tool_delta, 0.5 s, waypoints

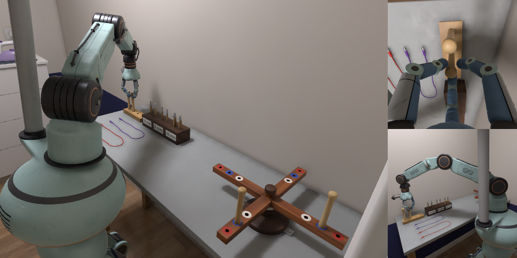R -324 454 1316, 0 100 0, 98 0 19, 18, tips 0 -17 146, 15 9 146, -14 8 146. Base. Camera 575, 1 44 90, 100 -3 0

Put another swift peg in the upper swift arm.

R500500504500500500515t500534478i461477466m539477466 B500500500
